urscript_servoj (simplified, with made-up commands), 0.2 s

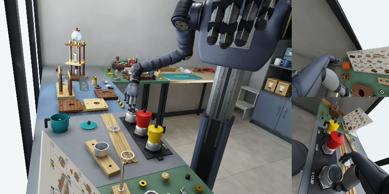R joints -58 8 46 108 84 -59 -83, 94 -433 98, 0 -1 -100, 92 39 0, 69, tips 15 5 124, 24 89 126, 6 89 125, -10 41 63, -22 40 57. L joints 88 16 -63 84 51 -97 55, 630 39 536, 0 0 -100, -100 0 0, 96, tips 15 12 123, 21 -106 124, 4 -106 125, -13 -107 122, -28 -104 102. Torso joints 899. Base. Camera 949 86 538, -83 -43 -35, -50 86 11
right: servoj([-1.0100, 0.1332, 0.7976, 1.8879, 1.4648, -1.0270, -1.4566])
right: rq_move(71)
right: set_thumb([0.015, 0.005, 0.124])
right: set_index([0.024, 0.089, 0.126])
right: set_middle([0.006, 0.089, 0.125])
right: set_ring([-0.010, 0.041, 0.063])
right: set_little([-0.022, 0.040, 0.057])
left: servoj([1.5320, 0.2832, -1.0951, 1.4582, 0.8888, -1.7006, 0.9684])
left: rq_move(0)
left: set_thumb([0.015, 0.012, 0.123])
left: set_index([0.021, -0.106, 0.124])
left: set_middle([0.004, -0.106, 0.125])
left: set_ring([-0.013, -0.107, 0.122])
left: set_little([-0.028, -0.104, 0.102])
set_torso([0.899])
set_base([0.000, 0.000, 0.0000])

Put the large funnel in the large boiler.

right: servoj([-0.9904, 0.1761, 0.7779, 1.9918, 1.3834, -1.0292, -1.2812])
right: rq_move(70)
right: set_index([0.024, 0.089, 0.125])
right: set_ring([-0.010, 0.041, 0.065])
right: set_little([-0.022, 0.040, 0.059])
left: servoj([1.5323, 0.2799, -1.0962, 1.4513, 0.8880, -1.6981, 0.9660])
